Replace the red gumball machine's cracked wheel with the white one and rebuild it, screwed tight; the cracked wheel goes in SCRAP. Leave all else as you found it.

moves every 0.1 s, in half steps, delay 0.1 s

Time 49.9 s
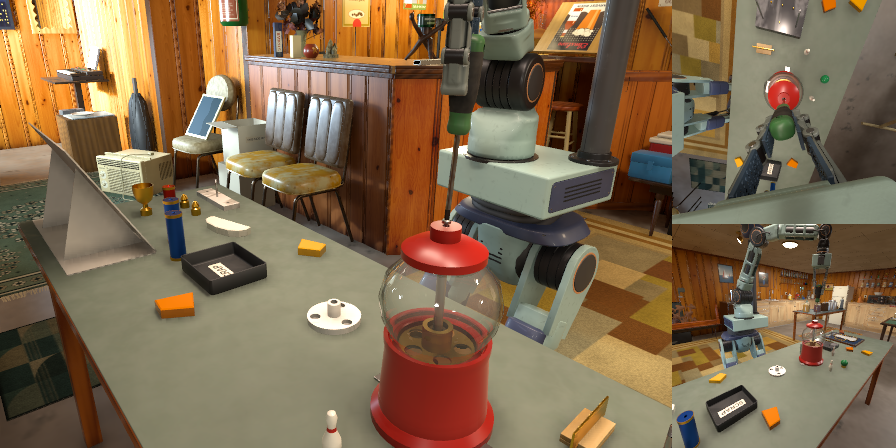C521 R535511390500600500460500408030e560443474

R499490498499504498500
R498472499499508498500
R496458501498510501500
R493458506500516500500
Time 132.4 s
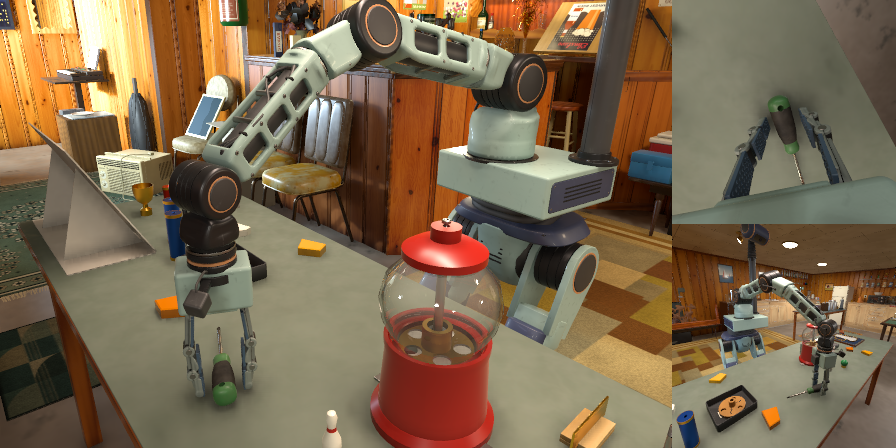C521 R462616401500600500404500474054e511502459

R500500500500500500460
R500500500500500500460
R500500500500500500460
R500500500500500500460
R500500500500500500465
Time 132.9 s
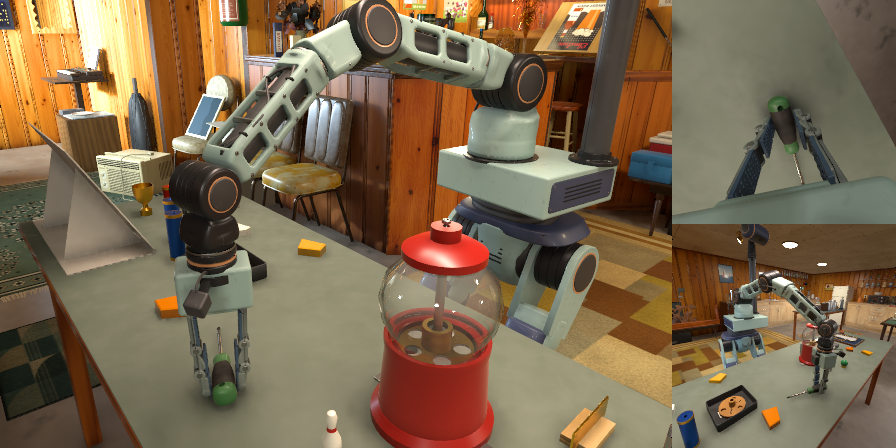C521 R462616401500600500404500474032e511502459

hold
hold
hold
R500488500498500499500
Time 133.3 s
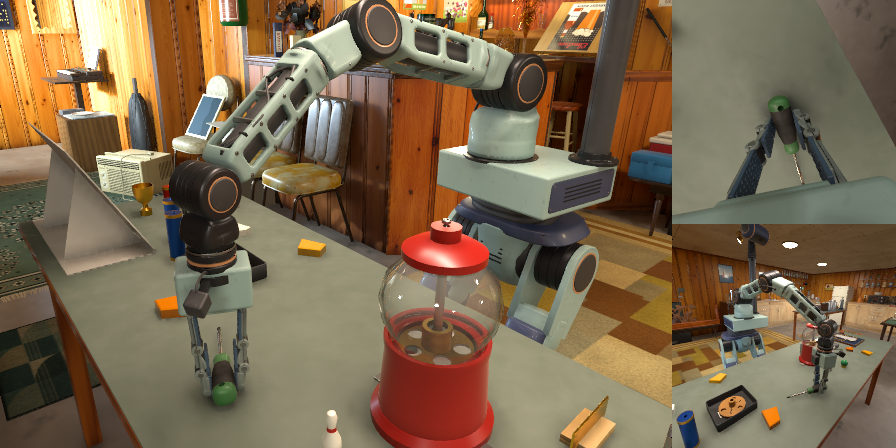C521 R462616401500600500404500473032e511502459

R500468500496500499500
R501454502487500497500
R501452502473500493500
R501450504459500486500
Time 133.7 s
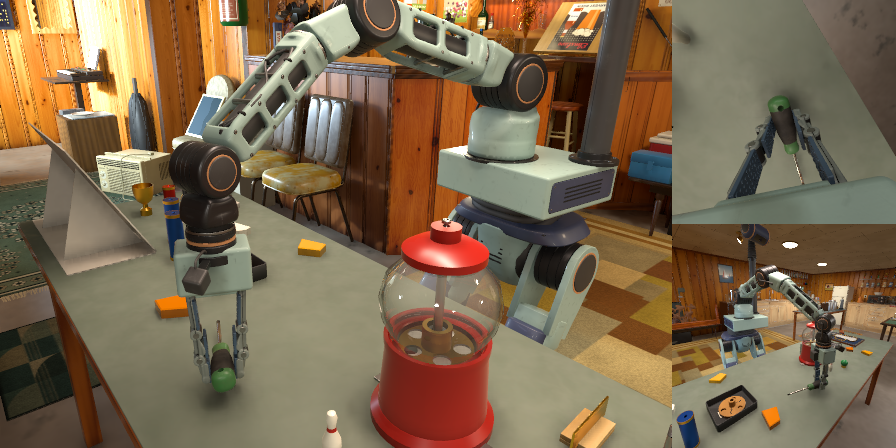C521 R462608401502599489404499473032e510494467

R501450504450500484500
R501450504446498483500
R502452501444498484500
R501452502444498484500
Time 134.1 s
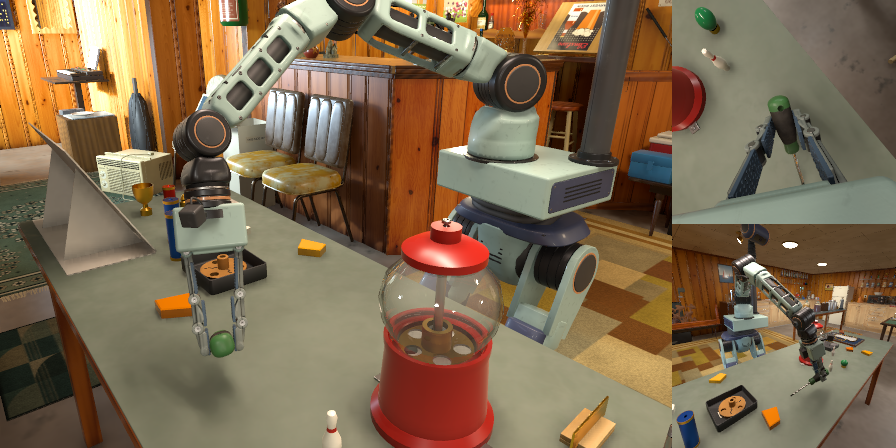C521 R462597402513587453404500473032e502491493

R501450502444498484500
R502450501443498482500e477586624
R502450501442498482500
R501454504442500482500
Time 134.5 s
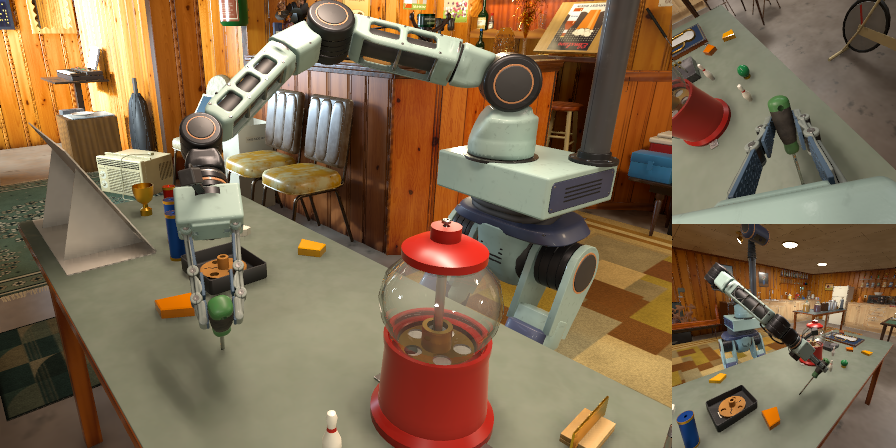C521 R462586402523559423404500472032e497507519

R502458501442500482500
R502464501444498484500
R499470504448498485500
R499482502460500488500
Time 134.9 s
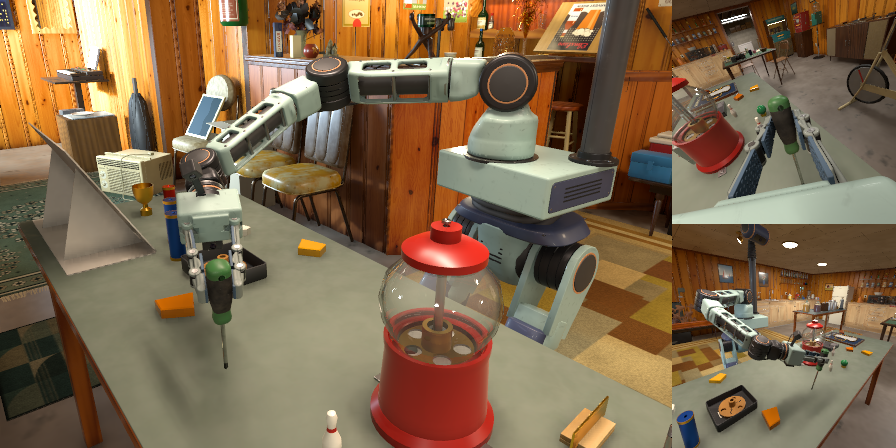C521 R462577403528520406404500471032e498532530

R501496502473500491500
R502510501486500495500
R502522499
R501528498
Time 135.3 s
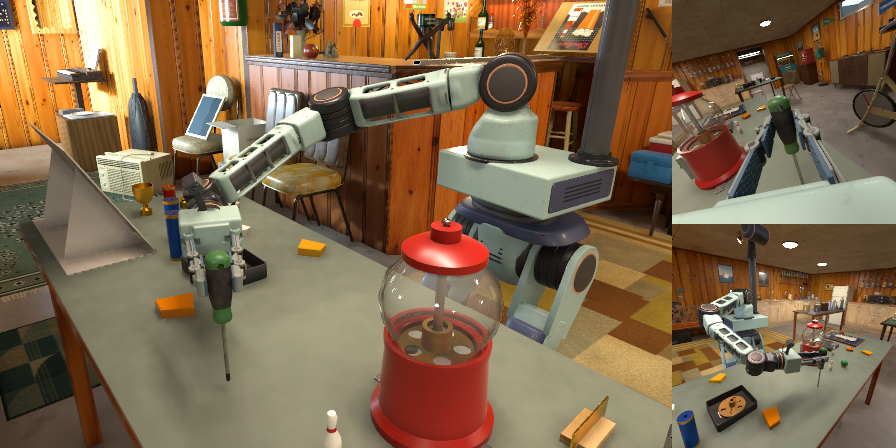C521 R462579404529506404404500471032e500543530

R500528500500500500500
R500520500
R500520500
R501520498
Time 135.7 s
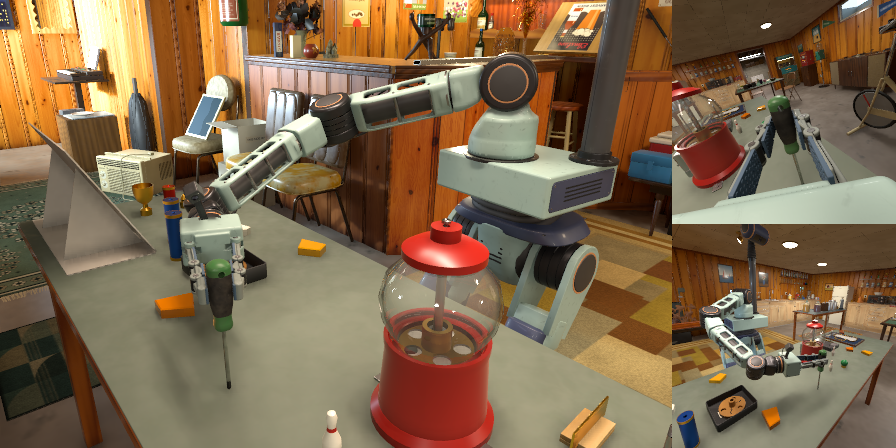C521 R462580404529505404404500471032e500545529

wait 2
R496516509
R493514520506500500500
R491514527515500502500
R492514525527500507500
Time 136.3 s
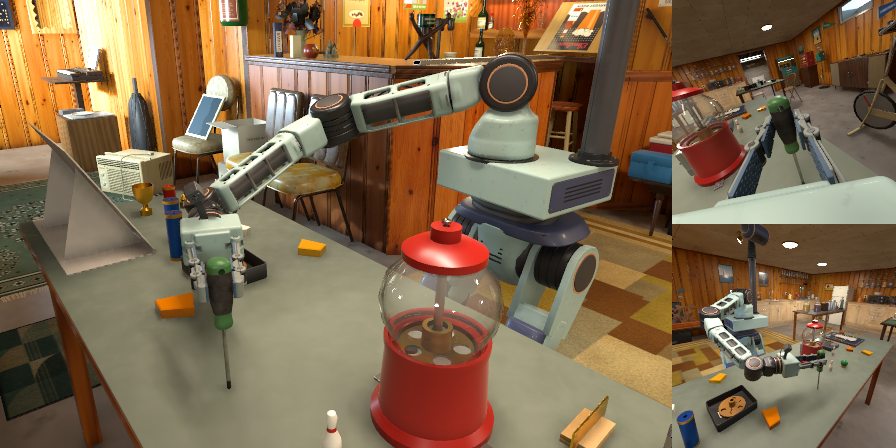C521 R461581407529507405404500471032e500544531

R492514519536500511500
R492514517543500515500
R495512512548500516500
R496512507552500515500
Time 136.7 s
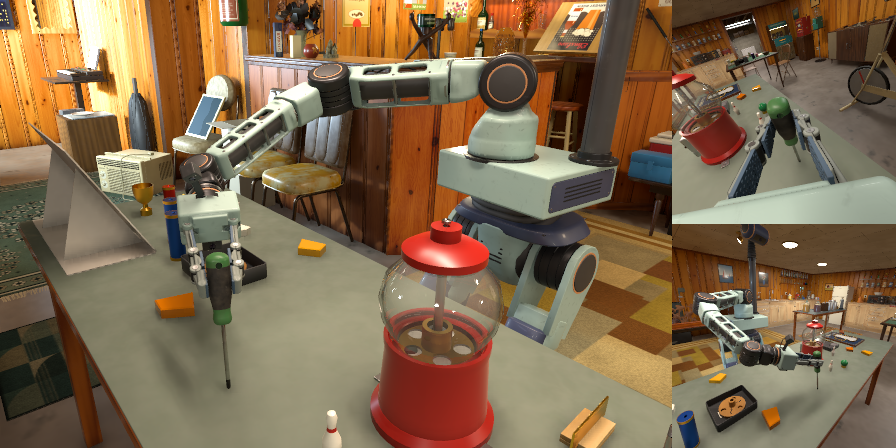C521 R460581410528535410404500471031e498523531

R497512505556500516500
R499514504558502516500
R501514502558502518500
R500514500557500518500
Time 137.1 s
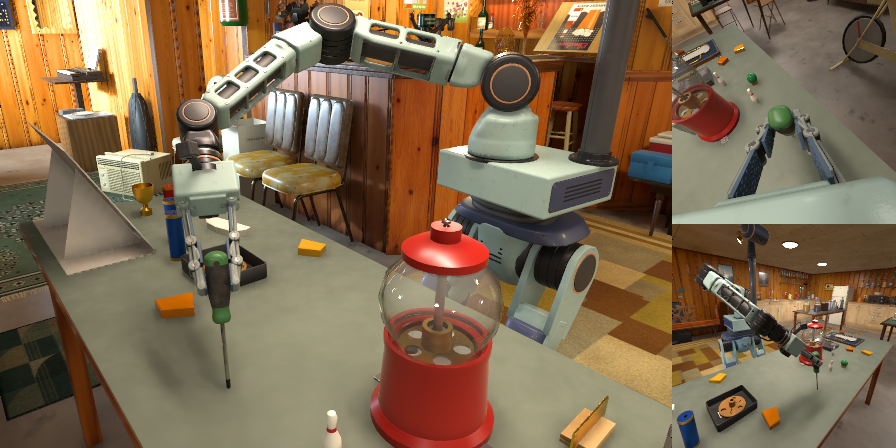C521 R460580410521569431404500471031e499496518

R498514501558500518500
R498512501557500518500
R500510500554500517500
R499508498550500516500
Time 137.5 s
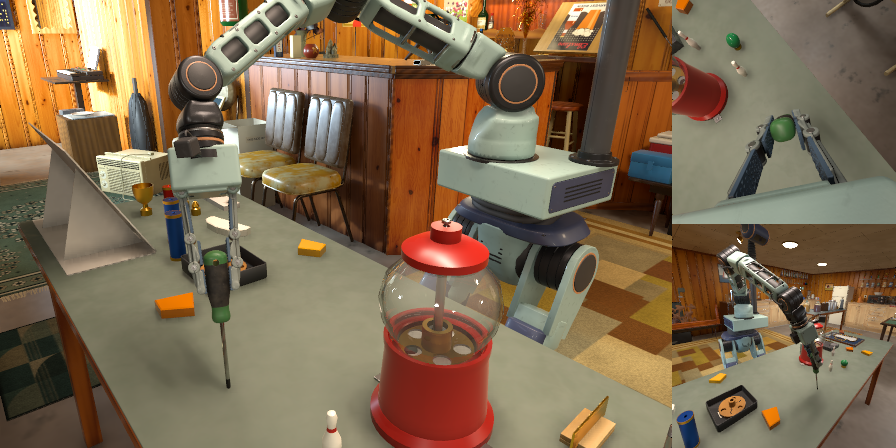C521 R461581410512592463404501471031e506480495

R499506498538500513500
R499504498530502511500
hold
R497504503507500504500
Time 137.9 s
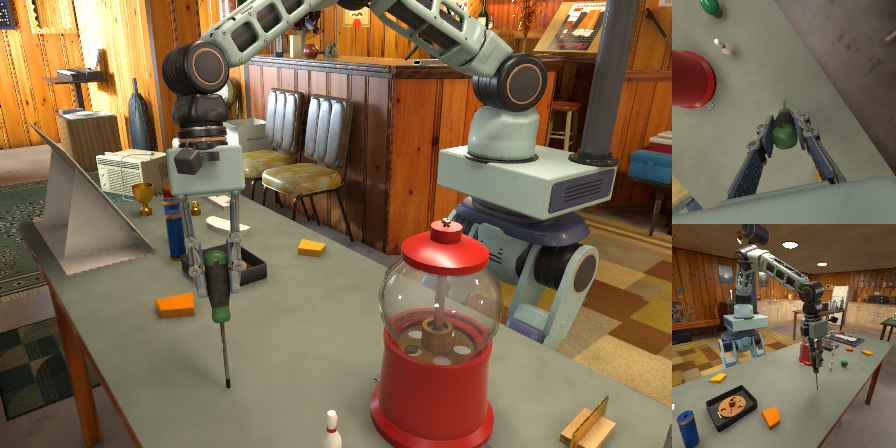C521 R461581408506598482404500471030e511478482

hold
hold
R501482502
R502456501502498501500
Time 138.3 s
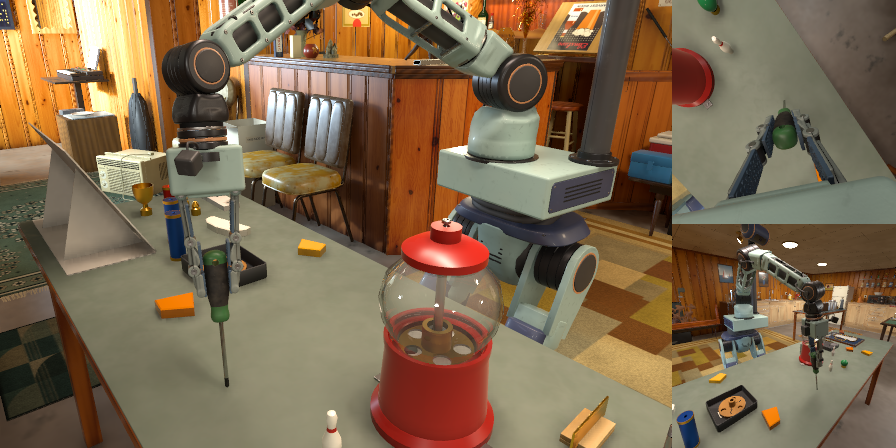C521 R461580409505598483404500471030e511477482

R515424496502492499500
R529408492502482499500
R546408488504472501500
R560414486504464501500
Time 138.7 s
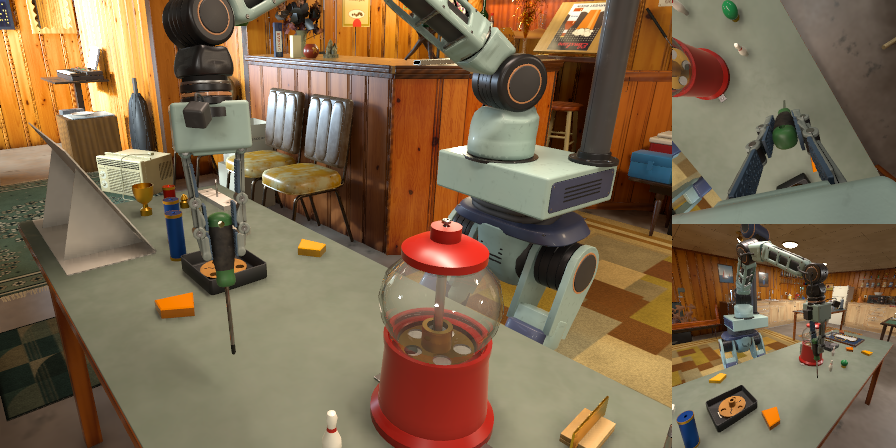C521 R467561408506599486409500459030e517469482

R568420484504460501500
R568420484504458501500
R568420484502458501500
R568420484502458501500
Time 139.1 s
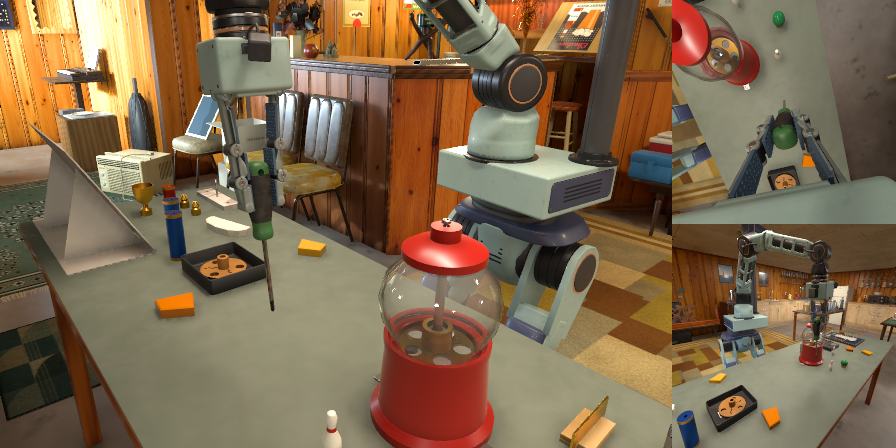C521 R482543404508599490427500432030e525460483

R566422485505458503500
R568420484505458503500
R568420484502458501500e527480499
R566420485501460502500
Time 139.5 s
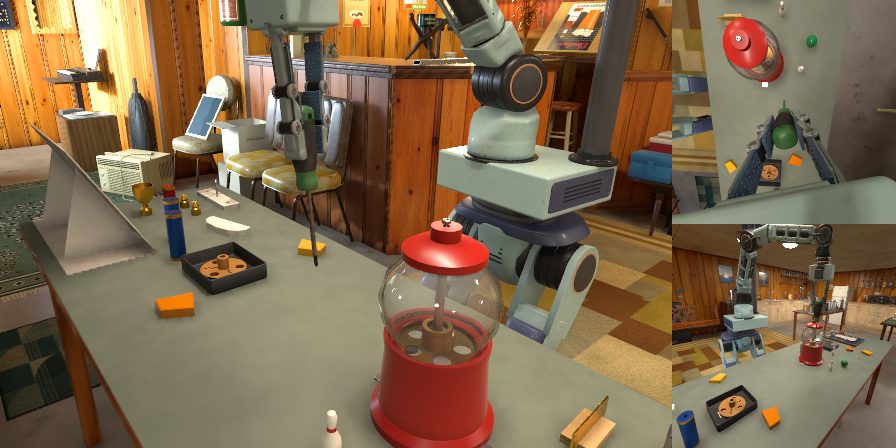C521 R497526401508600496452500412030e533454482

R566420485501460504500
R572422481503458503500
R575432480503454503500
R577446480501450504500
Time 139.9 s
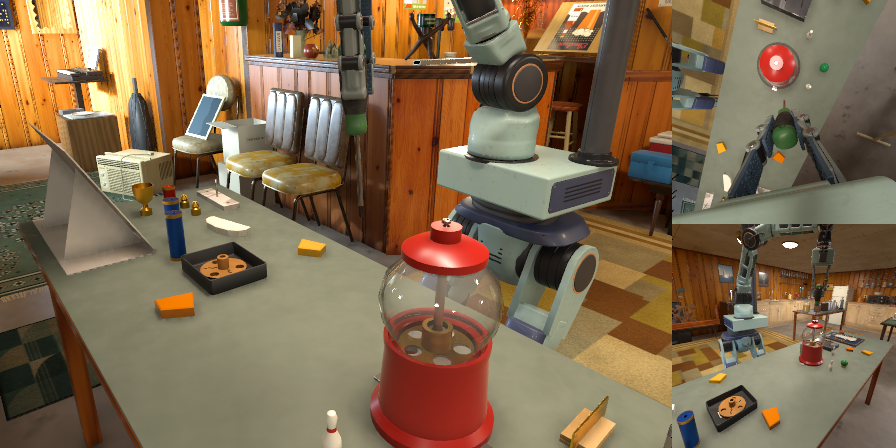C521 R513509397505600499483500401030e540450479

R584466480499448504500
R589486478499446504500
R582498480501450504500
R566502485501458502500
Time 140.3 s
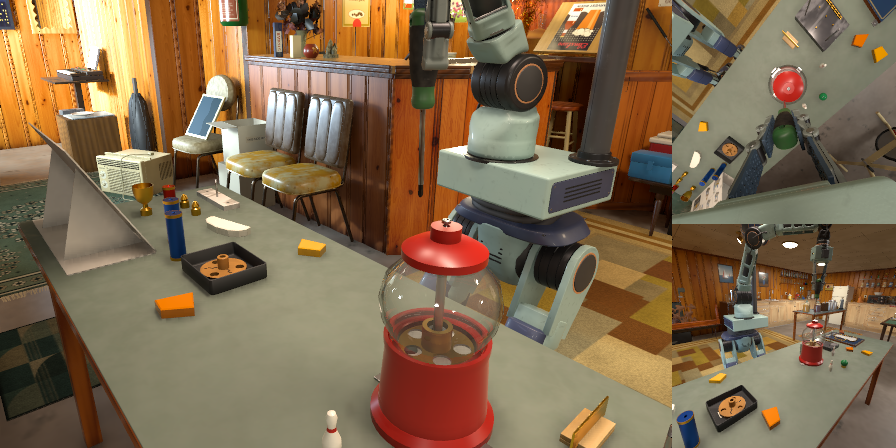C521 R531505393501600501523501403030e546447478

R544510488498472501500
R523514494498486501500
R510510497500494500500
hold
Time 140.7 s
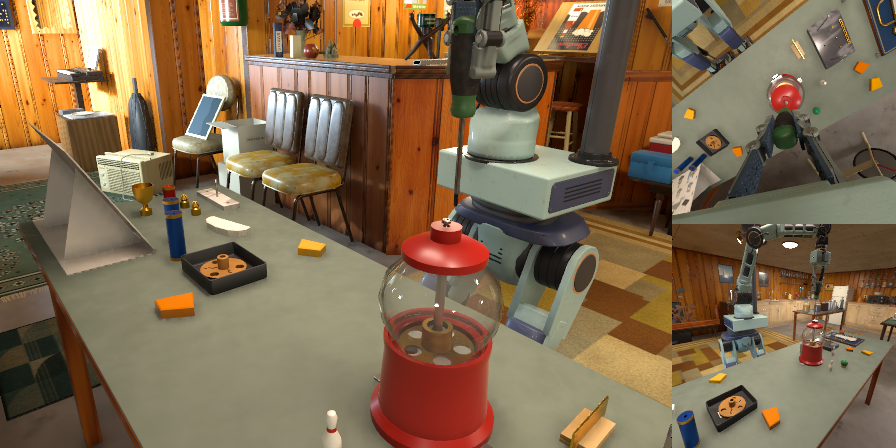C521 R538507391500600500537500407030e548446478

hold
hold
R488504495
R479508491
R484510494
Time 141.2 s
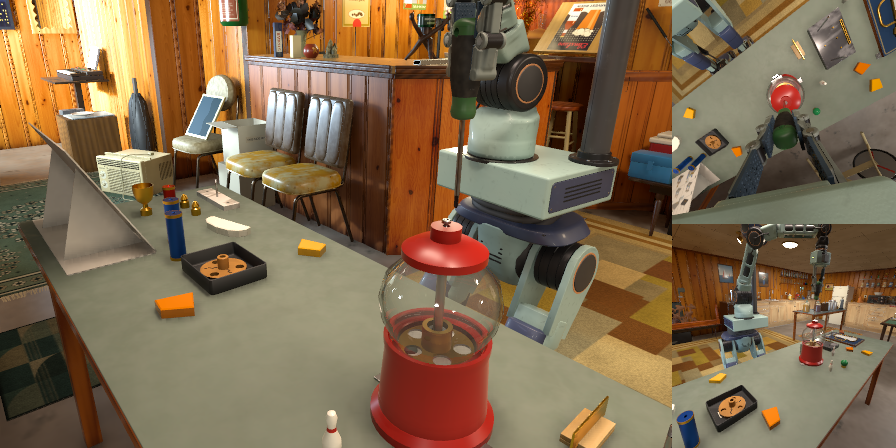C521 R536507391500600501537500407030e546447477

R496510499498500501500
R500510500
R500508500
R500510500
